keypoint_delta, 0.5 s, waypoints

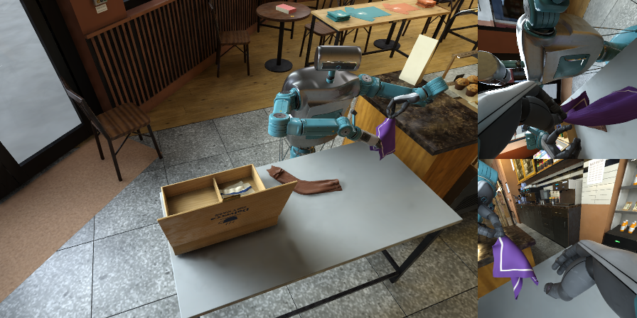R 619 911 1029, 45 71 54, 77 0 -64, 29, tips 15 25 124, 21 69 125, 4 69 125. L 735 842 1127, -45 71 -54, 77 0 -64, 0, tips 10 -47 122, 21 -47 125, 4 -53 126. Base. Camera 1162, -1 70 71, 100 2 0

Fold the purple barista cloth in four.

R500500500504500497497500503t500500500i500500500m500500500 L500500500500500500500500500t507482491i499515493m501511495 B500500500
